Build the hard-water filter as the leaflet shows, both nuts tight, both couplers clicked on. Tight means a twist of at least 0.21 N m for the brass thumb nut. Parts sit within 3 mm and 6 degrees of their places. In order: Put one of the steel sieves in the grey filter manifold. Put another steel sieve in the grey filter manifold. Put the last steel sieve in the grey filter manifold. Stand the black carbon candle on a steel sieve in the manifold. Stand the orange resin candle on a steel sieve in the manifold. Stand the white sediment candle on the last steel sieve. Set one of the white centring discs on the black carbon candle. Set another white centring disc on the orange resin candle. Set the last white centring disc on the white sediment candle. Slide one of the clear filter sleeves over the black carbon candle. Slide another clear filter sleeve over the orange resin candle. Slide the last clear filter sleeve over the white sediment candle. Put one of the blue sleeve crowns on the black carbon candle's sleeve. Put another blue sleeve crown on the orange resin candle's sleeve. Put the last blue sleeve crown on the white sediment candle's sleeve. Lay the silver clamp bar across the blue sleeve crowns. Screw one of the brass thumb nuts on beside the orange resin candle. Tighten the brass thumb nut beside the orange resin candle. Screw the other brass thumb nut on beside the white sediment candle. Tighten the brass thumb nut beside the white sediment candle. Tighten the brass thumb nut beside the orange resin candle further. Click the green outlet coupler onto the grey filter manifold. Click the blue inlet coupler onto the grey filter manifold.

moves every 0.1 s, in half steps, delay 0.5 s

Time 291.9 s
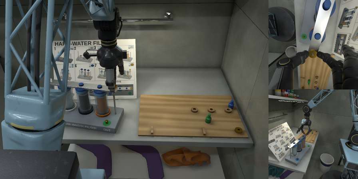C535 R472644465500600500511500599023t500475675i530600675m500521677r470599675e462501376

R500500500500590500500
R500498500500590500500
R499498498500590500500
R499498498500590500500
R499498498500590500500e490500500
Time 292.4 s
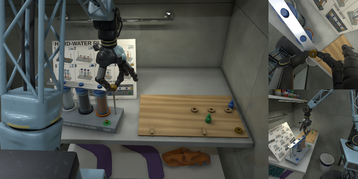C535 R473644465500600500580500560023t500475675i530600675m500521678r470599675e458501377

R499500498500590500500
R499498498500590500500
R499498498500590500500
R500498500500592500500
R499498498500592500500
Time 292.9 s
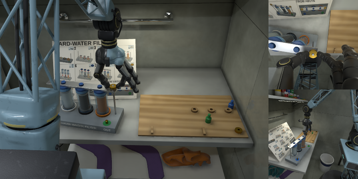C535 R473644465500600500598500482023t500475675i530600675m500521678r470599675e453501378

R499498498500590500500
R499498498500578500500
R500498500500558500500
R500498500500538500500
R499498498500524500500
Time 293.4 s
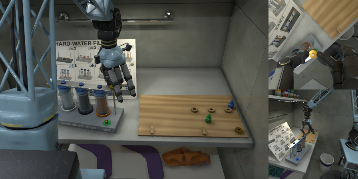C535 R473644464500600500553500415023t500475675i530600675m500521678r470599675e449501378

R499498498500516500500
hold
hold
R500498500500496500500t500510497m500484495
R499498498500494500500t500504499m500494498
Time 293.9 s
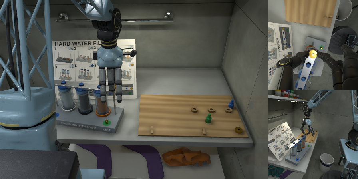C535 R472644464500600500500500400023t500475675i530600675m500521678r470599675e446501379

R499498498500490500500t500499500m500501500
R500498500500486500500
R500500500500472500500m500501500
R500500500500456500500t500500499
R500500500500436500500t500499500m500501500
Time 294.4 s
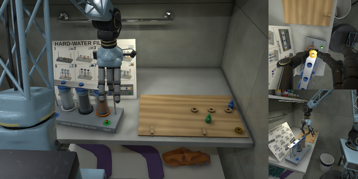C535 R472644464500600500497500400023t500475675i530600675m500522678r470599675e445501379

R502500499500420500500t500499500
R500500500500412500500t500499500m500501499
R501500502500410500500i500502499r500502499
R501498502500410500500
R500498500500410500500t500501500e523498494
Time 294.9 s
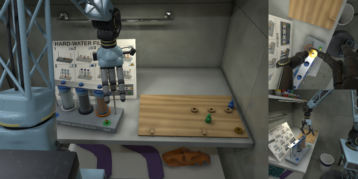C535 R472644464500600500522500403028t500473675i530600675m500524678r470599675e446501379

R500500500500410500500i500506496m500501501r500506496
R502500499500412500500i500507496r500507496
R500500500500412500500i500508495r500508495
R500498500500410500500
R500500500498410501500t500499500i500509493r500509493
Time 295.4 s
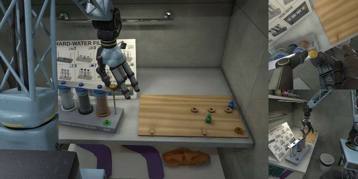C535 R472644465500600500586500448030t500472675i530601674m500525677r470601674e450501378

R500500500498412501500i500511492r500511491
R500500500500412500500i500510492r500510492
R500500500501410502500i500507494r500508494
R500500500500410500500i500503497r500506496
R501500502500412500500i500505496r500504497
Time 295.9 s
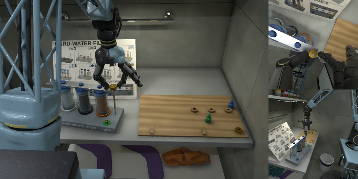C535 R473644465501600500596499527030t500472675i530610668m500526678r470609669e455501377

R498500501500412500500
R498500501500412500500
R500500500500410500500i500504496
R499500498500410500500
R499500498498410501500i500503497e526504497
